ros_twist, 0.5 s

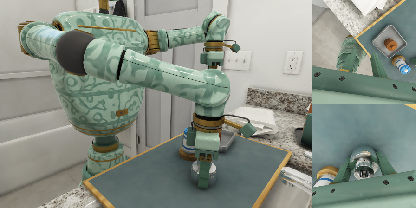R 576 -68 27, 0 1 -100, 52 -86 -1, 58. L 417 220 190, 0 0 -100, 64 -77 0, 36. Base. Camera 781 -445 323, -67 68 -28, 71 70 1

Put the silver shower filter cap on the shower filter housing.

right_twist: {linear: {x: 0.000, y: 0.001, z: 0.112}, angular: {x: -0.01, y: -0.01, z: 1.15}}
right_gripper: {position: 0.048}
left_twist: {linear: {x: 0.000, y: 0.000, z: 0.000}, angular: {x: 0.00, y: 0.00, z: 0.00}}
left_gripper: {position: 0.036}
cmd_vel: {linear: {x: 0.000, y: 0.000}, angular: {z: 0.000}}
